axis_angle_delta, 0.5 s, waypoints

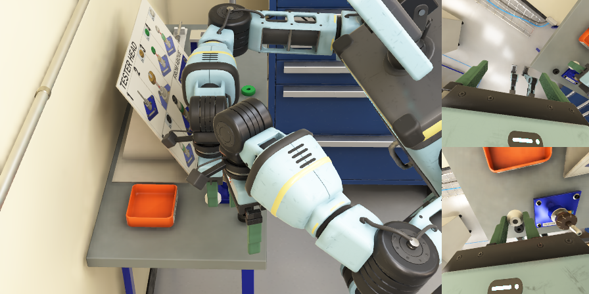R 511 -53 71, 0 0 -100, -24 -97 0, 32. L 508 190 211, 0 0 -100, 0 -100 0, 110. Base. Camera 743 1085 1091, -17 -77 -61, -97 24 -3

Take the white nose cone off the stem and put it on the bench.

right position: 0.4 0.5 -5.3; rotation: 0.40 -0.84 0.36 0.2; gripper: 0.0
left position: 0.0 0.0 0.0
base: 0.0 0.0 0.0
